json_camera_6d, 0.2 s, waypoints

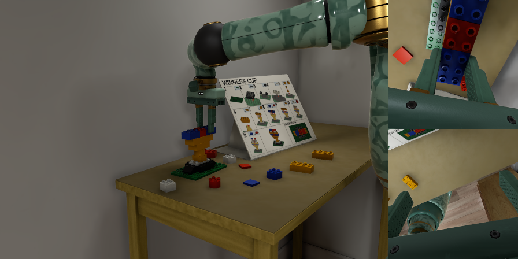R 536 -331 1341, 2 98 19, 81 -13 57, 110. L 35 -5 1083, 0 98 19, -78 -11 62, 30. Base. Camera 1134, -2 -98 -19
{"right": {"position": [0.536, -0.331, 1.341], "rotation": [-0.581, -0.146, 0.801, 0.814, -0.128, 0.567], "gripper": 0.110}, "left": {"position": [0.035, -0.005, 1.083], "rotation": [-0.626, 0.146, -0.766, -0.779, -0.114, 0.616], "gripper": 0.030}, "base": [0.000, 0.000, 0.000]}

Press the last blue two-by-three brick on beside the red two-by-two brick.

{"right": {"position": [0.534, -0.332, 1.341], "rotation": [-0.580, -0.145, 0.801, 0.814, -0.129, 0.566], "gripper": 0.110}, "left": {"position": [0.034, -0.002, 1.083], "rotation": [-0.626, 0.141, -0.767, -0.780, -0.112, 0.616], "gripper": 0.000}, "base": [0.000, 0.000, 0.000]}
